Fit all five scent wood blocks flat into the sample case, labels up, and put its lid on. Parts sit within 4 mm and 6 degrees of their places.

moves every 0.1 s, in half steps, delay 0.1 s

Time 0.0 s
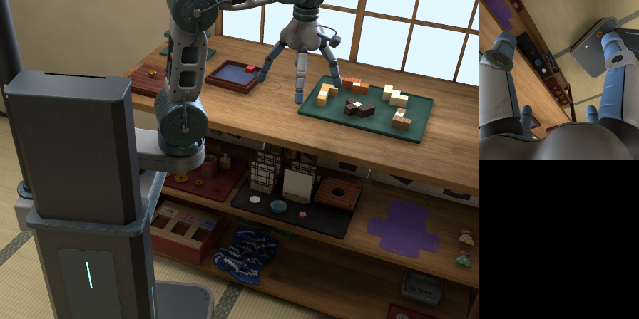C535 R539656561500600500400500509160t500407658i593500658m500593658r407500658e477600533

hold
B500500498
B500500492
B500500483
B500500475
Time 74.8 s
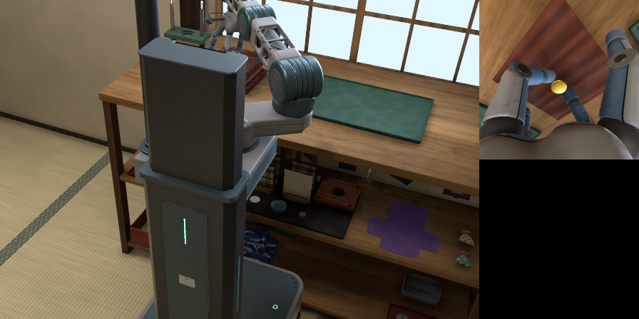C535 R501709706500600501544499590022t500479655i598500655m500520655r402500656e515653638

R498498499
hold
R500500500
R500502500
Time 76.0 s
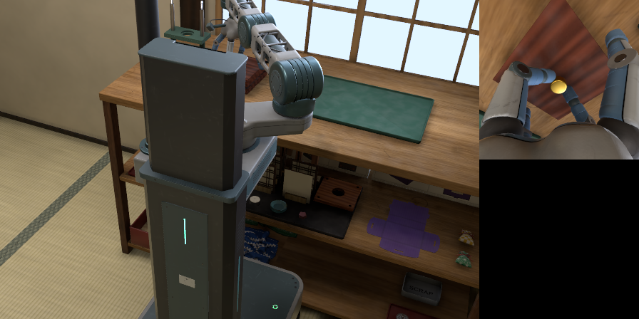C535 R502715706500600501545499590022t500479655i598500655m500520655r402500656e516659638

R500508500
R500506500
R498504499
hold
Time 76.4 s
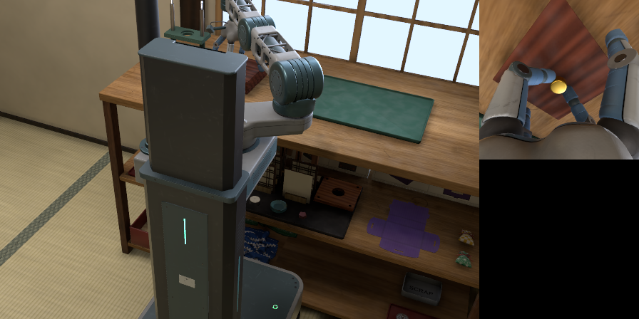C535 R502717706500600501545499590022t500479655i598500655m500520655r402500656e516660638

hold
R500502500t500505498m500491496
R500500500t500499500m500499500
Rt500498500m500502500
Rt500497500m500503500
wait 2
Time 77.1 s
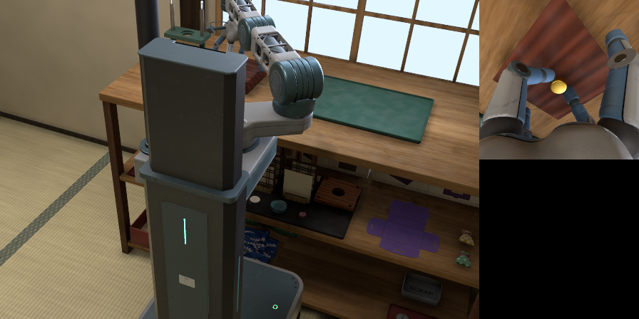C535 R502717706500600501544499590026t500477655i598500655m500522656r402500656e516660638

Ri503500498m500502500r497500498
R500496500t500493501i513500493m500509501r486500492
R500482500t500480502i515500491m500522502r483500490
R501464498t500477502i519500488m500523502r483500489
R500440493i515500489m500518501r487500490
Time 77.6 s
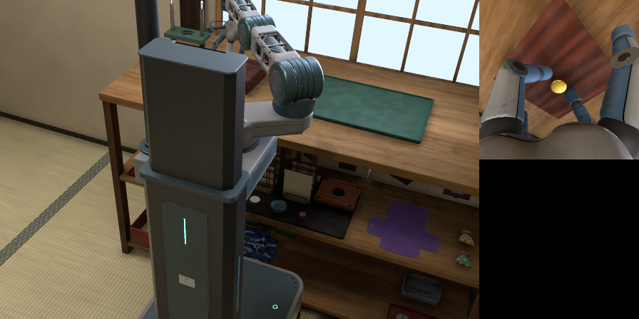C535 R502716706500600501544499590044t500468656i607500650m500531657r392500650e516659638

R499426483i511500492r490500492
R496422459t500497500i506500495r493500494
R495430435i503500497
R496442416
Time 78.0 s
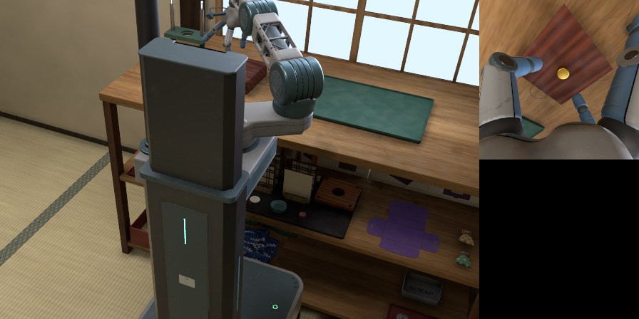C535 R501700700500600501544499590079t500451657i623500639m500549658r377500639e516642630

R497456407i501500499
R495464406
R493468412
R493476426
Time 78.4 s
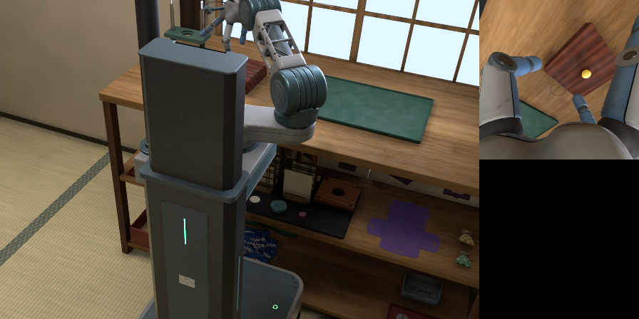C535 R501691683500600502544498590079t500451657i624500638m500549658r376500638e516635616

R496482445e488482461
R499490468e491490485
hold
hold
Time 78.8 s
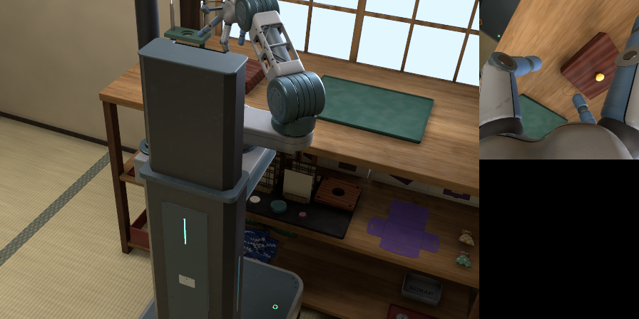C535 R500687671500600502544498590079t500451657i624500638m500549658r376500638e513631606

R500502500
hold
hold
hold
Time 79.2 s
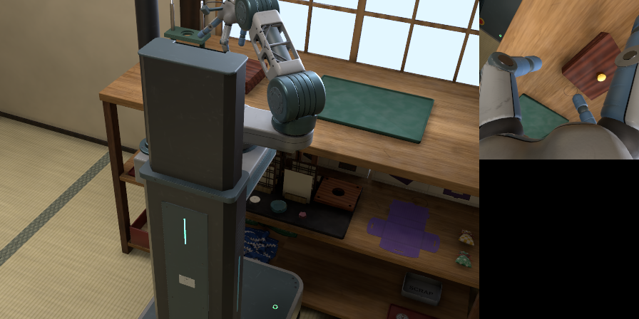C535 R500687671500600501545499590079t500451657i624500638m500549658r376500638e513631606

hold
hold
hold
hold
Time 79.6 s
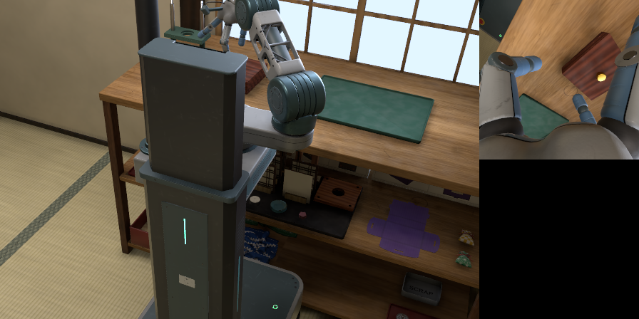C535 R500687671500600501545499590079t500451657i624500638m500549658r376500638e514631606

hold
hold
hold
hold
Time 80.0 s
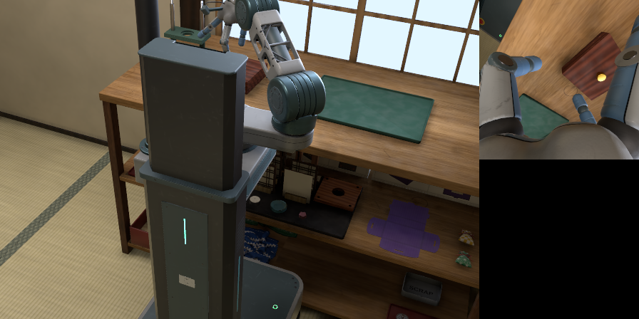C535 R500687671500600501545499590079t500451657i624500638m500549658r376500638e514631606

done
